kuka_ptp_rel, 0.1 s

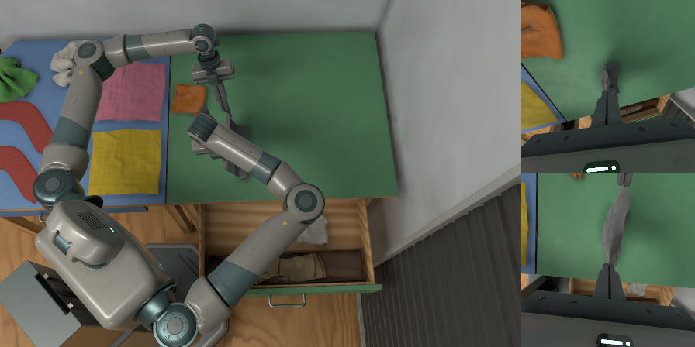R joints 92 5 -86 108 83 -100 52, 511 75 981, 18 -6 -98, 75 -64 18, 2. L joints 84 45 -77 88 109 -87 91, 632 212 984, -14 -42 -90, 75 -64 18, 2. Torso joints 684. Base. Camera 191 -387 2357, 24 23 -94, 71 -71 1

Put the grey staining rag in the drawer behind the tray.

R: PTP_REL {A1 -0.22, A2 -1.05, A3 -1.13, A4 0.16, A5 -0.39, A6 0.81, A7 1.35}
R: GRIP(1.4)
L: PTP_REL {A1 -0.96, A2 1.39, A3 -0.06, A4 1.39, A5 -0.30, A6 0.70, A7 -0.34}
L: GRIP(1.3)
SET_torso({t1 2.4})
